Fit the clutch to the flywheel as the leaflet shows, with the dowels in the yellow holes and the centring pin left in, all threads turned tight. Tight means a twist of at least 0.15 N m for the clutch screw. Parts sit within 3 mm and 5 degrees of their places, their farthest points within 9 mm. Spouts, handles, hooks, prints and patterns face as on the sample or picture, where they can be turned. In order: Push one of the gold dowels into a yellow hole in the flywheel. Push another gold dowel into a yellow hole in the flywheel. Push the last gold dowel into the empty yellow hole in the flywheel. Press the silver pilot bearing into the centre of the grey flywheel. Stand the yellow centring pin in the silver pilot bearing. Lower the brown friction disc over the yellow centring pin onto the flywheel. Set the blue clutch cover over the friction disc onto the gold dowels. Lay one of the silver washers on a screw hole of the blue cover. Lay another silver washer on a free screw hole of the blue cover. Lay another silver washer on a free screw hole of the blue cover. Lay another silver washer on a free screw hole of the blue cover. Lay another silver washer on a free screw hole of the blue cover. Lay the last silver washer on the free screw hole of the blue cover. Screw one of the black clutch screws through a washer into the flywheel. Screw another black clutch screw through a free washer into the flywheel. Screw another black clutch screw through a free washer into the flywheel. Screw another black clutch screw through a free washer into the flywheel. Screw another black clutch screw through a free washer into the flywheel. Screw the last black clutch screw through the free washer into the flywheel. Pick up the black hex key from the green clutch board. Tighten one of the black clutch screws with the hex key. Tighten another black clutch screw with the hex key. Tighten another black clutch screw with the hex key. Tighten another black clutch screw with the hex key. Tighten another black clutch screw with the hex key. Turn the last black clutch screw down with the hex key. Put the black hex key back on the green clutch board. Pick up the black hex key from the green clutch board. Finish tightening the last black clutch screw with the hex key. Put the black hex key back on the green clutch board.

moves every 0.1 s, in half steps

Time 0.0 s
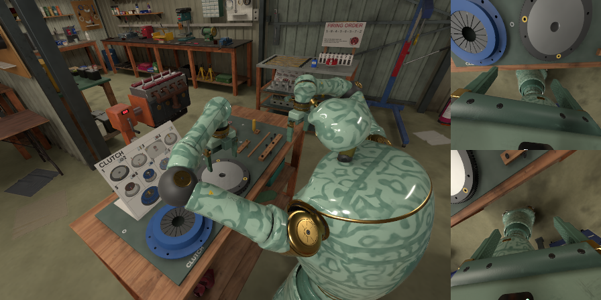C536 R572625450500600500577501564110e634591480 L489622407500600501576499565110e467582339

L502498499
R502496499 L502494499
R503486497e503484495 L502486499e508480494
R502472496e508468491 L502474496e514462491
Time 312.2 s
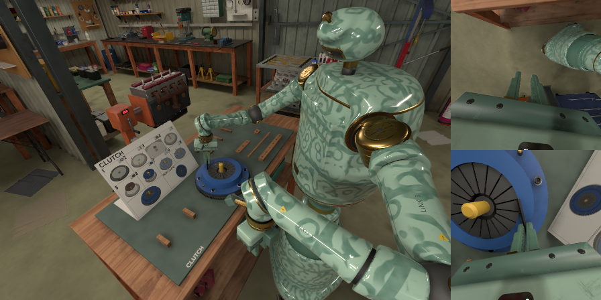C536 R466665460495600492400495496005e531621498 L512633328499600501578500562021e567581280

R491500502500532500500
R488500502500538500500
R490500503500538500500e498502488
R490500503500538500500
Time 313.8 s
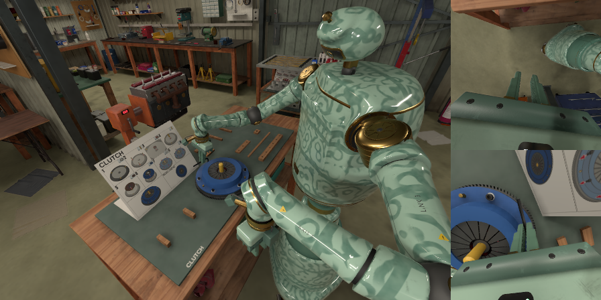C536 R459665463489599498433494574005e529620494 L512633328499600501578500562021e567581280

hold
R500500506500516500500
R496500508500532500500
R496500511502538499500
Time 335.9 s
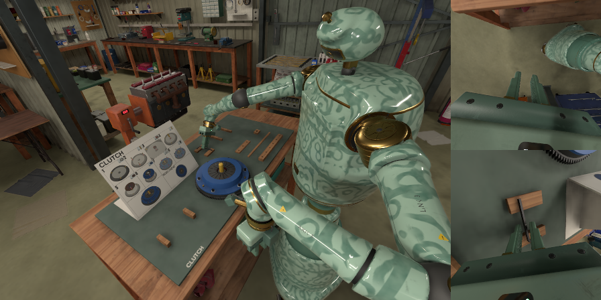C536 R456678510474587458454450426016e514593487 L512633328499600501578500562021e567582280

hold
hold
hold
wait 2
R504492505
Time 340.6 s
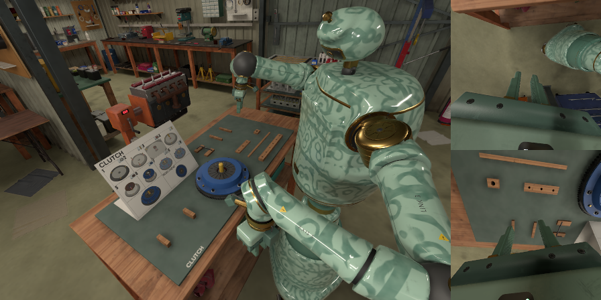C536 R512629531491600502474499403050e515549461 L512633328499600501578500562021e567581280

R473500530510454512500e489528512
R472498532512450514500e488536513
R470498533514444514500e488538513
R467496538520438514500e490540513
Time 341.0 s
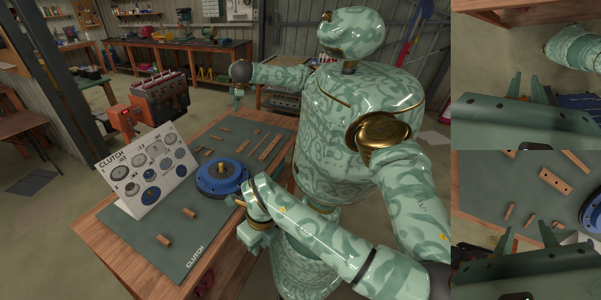C536 R506629538480598505513508401050e513556464 L512633328499600501578500562021e567581280

R465494540524432513500e490542516
R465492540529428512500e492540515
R463490539534424513500e493544516
R463488539540418511500e494548518
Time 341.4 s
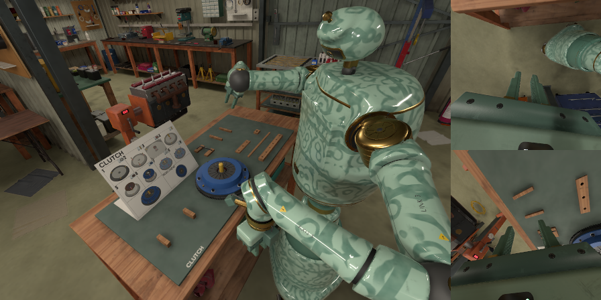C536 R497627548465593513566534433050e511566468 L512633328499600501578500562021e567581280

R460486536543414508500e496552517
R459486535546410505500e497554518
R459486529551408504500e500556518
R460486524555406503500e503556519
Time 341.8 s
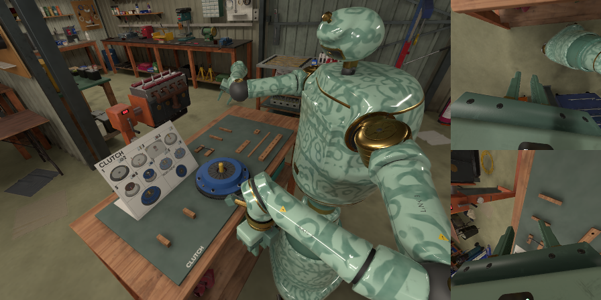C536 R488624555452586516588548505050e510578472 L512633328499600501578500562021e567582280

R460486518558404501500e505554519
R461488512562402500500e507552518
R461490507564400498500e510554518
R462494501566400497500e512554521
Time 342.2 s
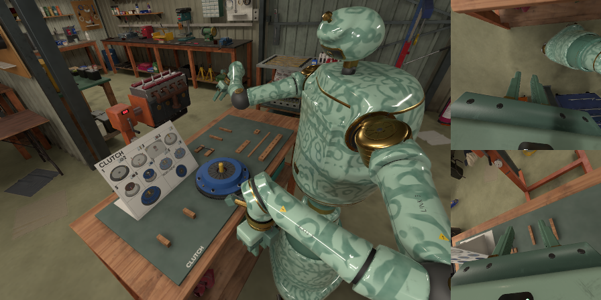C536 R480622557442580515560529574050e512589476 L512633328499600501578500562021e567581280

R465496496568400497500e514554520
R465496490568398497500e517552520
R467496486571398498500e518550524
R469496482571398498500e521550524
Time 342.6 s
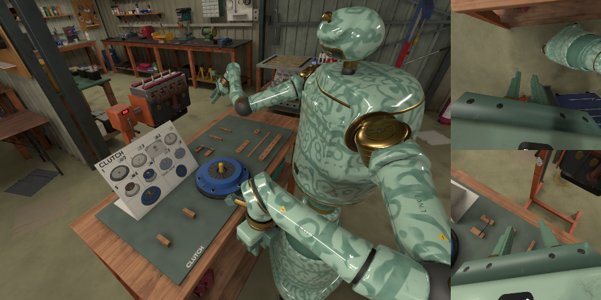C536 R471621555435576507478472594050e516601481 L512633328499600501578500562021e567581280

R471498478570398499500e524548529
R474500472568398500500e526544531
R477506467567396499500e527542532
R480510464566396497500e530540535
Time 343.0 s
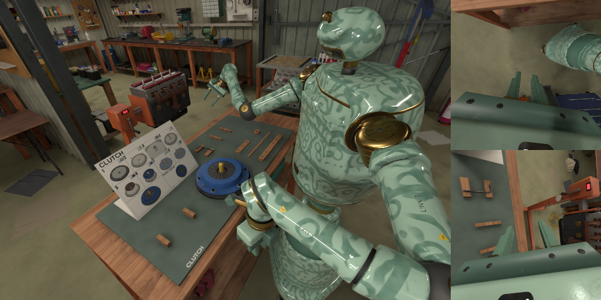C536 R465622548437578496425440527050e521611488 L512633328499600501578500562021e567582280

R486516462561398498500e531536537
R492524460554402496500e531532534
R499530462546410495500e530528532
R506534464539416496500e529524531
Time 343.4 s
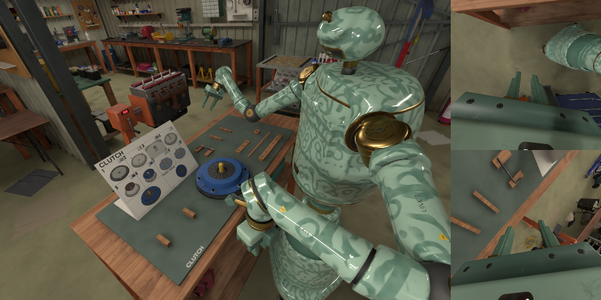C536 R464628539448584485432449448050e528618496 L512633328499600501578500562021e567581280

R510534468532426494500e525520526
R512534471526434494500e522516523
R513534476519442495500e520514520
R513528481515452496500e517510517
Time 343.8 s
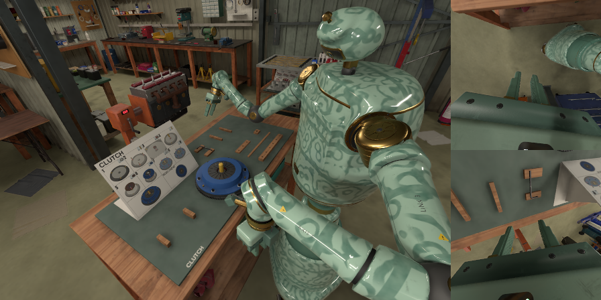C536 R466636533462590479464465413050e533622501 L512633328499600501578500562021e567582280

R512524487510464497500e513508512
R511518491507474496500e511506509
R506510492504484499500e507504505
hold
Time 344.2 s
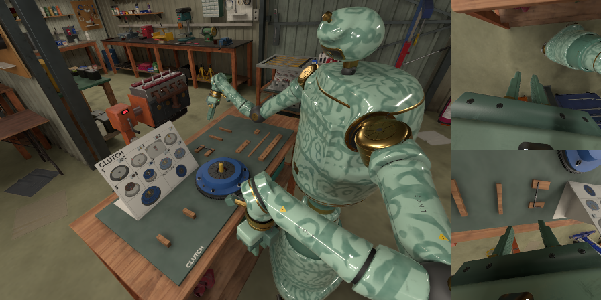C536 R468640531467592478480470407050e535624503 L512633328499600501578500562021e567581280

R502500499500498500500
hold
hold
hold
R496496498
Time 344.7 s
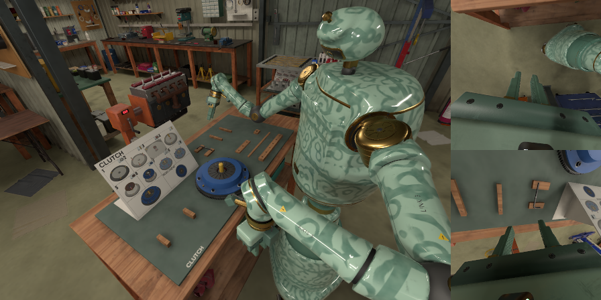C536 R468640531468592478480470407050e536624503 L512633328499600501578500562021e567581280

R488488492497500503500e504496515
R477480482497500505500e510494528
R471478472495500507500e512490537
R468480462491502505500e516486544
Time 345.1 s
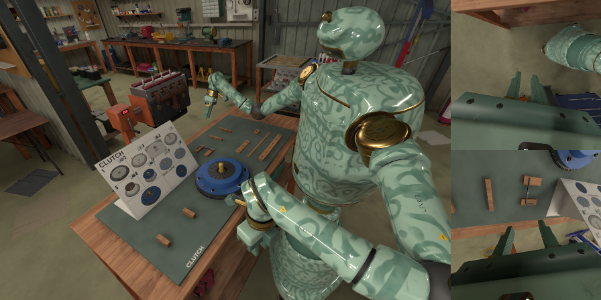C536 R462636527465590475481467408050e537622508 L512633328499600501578500562021e567581280

R471490454486502502500e520482551
R480504451483504499500e525480557
R490520454481508493500e531478558
R502536462480512488500e531476555
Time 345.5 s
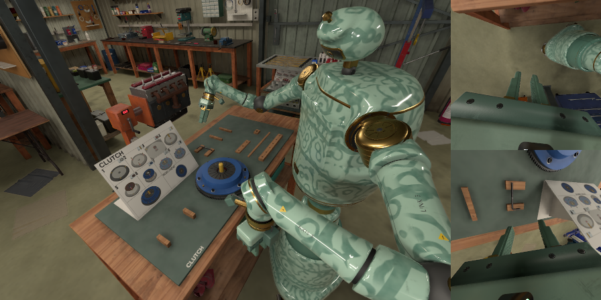C536 R458638516467588466475457413050e542617520 L512633328499600501578500562021e567581280

R511548473480516486500e533476551
R518552485480520483500e531476547
R520550496483520483500e528478539
R521542503487518488500e521482532
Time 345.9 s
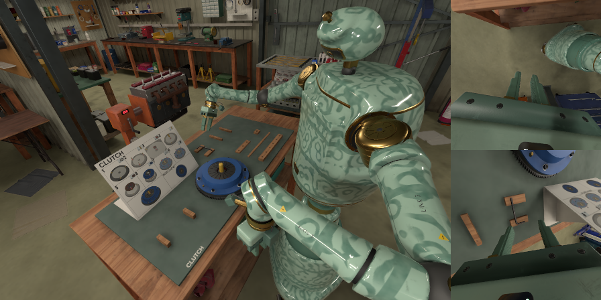C536 R462650514472587459458451424050e548612530 L512633328499600501578500562021e567581280

R516530507492514491500e518488521
R510516505496508495500e509494511
R504506502
hold
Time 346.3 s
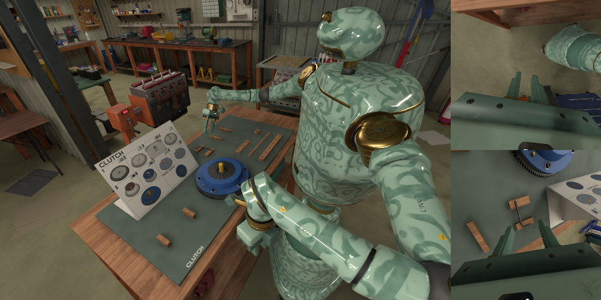C536 R464653515472587458452450428050e551611533 L512633328499600501578500562021e567581280

hold
R496518495500500500463
R492540494
R485562492502502499500
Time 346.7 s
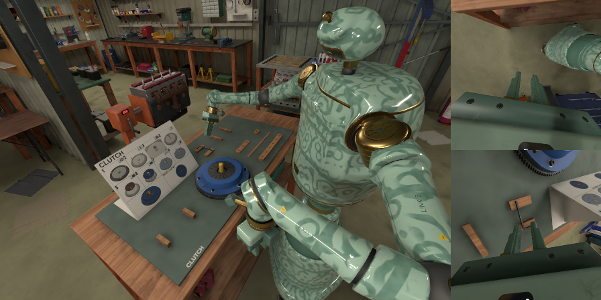C536 R462659514472587459452450428013e550613531 L512633328499600501578500562021e567581280

R484572490
R488562492
R492542494
R496520498
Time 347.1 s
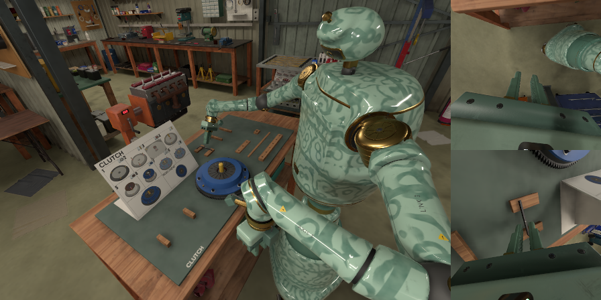C536 R460671513473587459451451428013e546617525 L512633328499600501578500562021e567581280

R500506500
R500500500
hold
R499500498
R493510498
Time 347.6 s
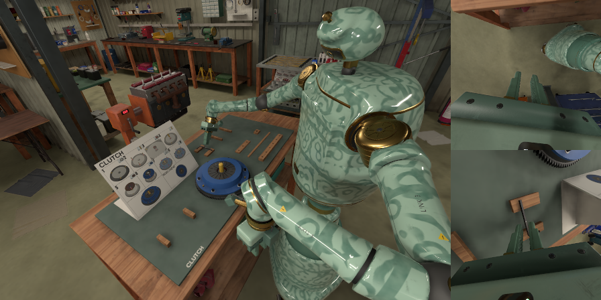C536 R460672513472587459451451428013e546617524 L512633328499600501578500562021e567581280

R486520496503498500500
R486522493
R489520491500500500500
R495514494
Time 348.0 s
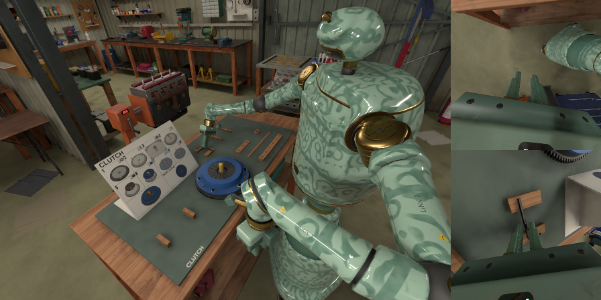C536 R457676511473587460452452427013e542618520 L512633328499600501578500562021e567581280

R499506496
R500502500
R500500500
hold
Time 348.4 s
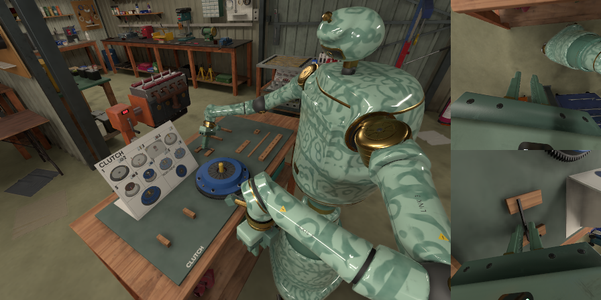C536 R457678511473587460452451427013e542618519 L512633328499600501578500562021e567581280

R500498500500500500487
hold
hold
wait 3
R503492503504500499506
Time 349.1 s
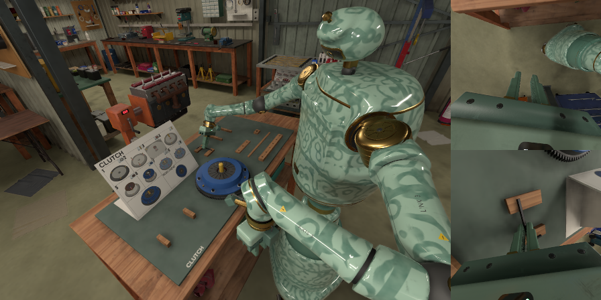C536 R456677511473587460452451427005e541618519 L512633328499600501578500562021e567581280

R505486506509500495500
R510484512517500489500
R514482520523500483500
R520486530527500482500
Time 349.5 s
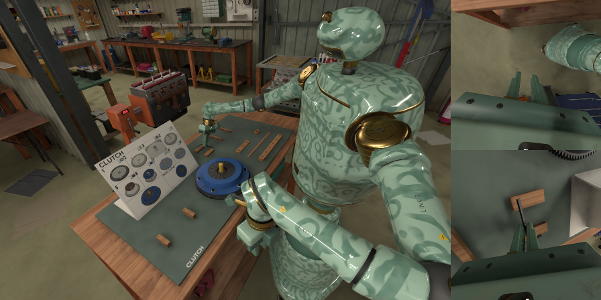C536 R458675513478592468449461423005e541615521 L512633328499600501578500562021e567581280

R525490536529500481500
R527498538529500481500
R523502533527500482500
R515510521524500482500
